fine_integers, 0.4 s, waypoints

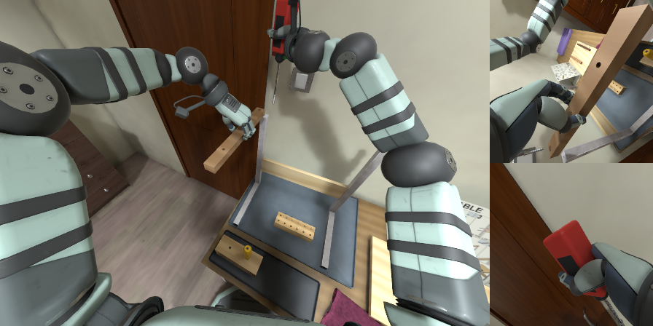R 707 -14 728, 64 76 -10, 77 -64 4, 6, tips 17 28 100, 17 50 102, 4 43 101, -10 51 101. L 512 56 527, 28 -10 -96, 37 93 1, 23, tips 11 -19 104, 19 -54 105, 5 -55 105, -8 -36 47. Base. Head 6 48. Camera 136 6 823, 66 7 -74, 10 -100 0
70733,-1393,72819,-17882,-8793,-16517,605,1702,2782,10025,1718,4972,10176,442,4321,10131,-1040,5054,10104,51173,5571,52738,5391,27944,-594,2301,1125,-1890,10416,1891,-5440,10514,534,-5463,10510,-836,-3576,4695,0,0,0,967,8346

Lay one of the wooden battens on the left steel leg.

70584,-1238,72952,-17955,-8758,-16511,0,2095,6184,8125,1666,2749,9163,368,3975,9965,-1011,4694,9993,51098,5587,52816,5373,27914,-664,698,1822,-6644,7537,1617,-2847,9210,389,-2936,9060,-832,-3485,4770,-6,20,1,968,8346
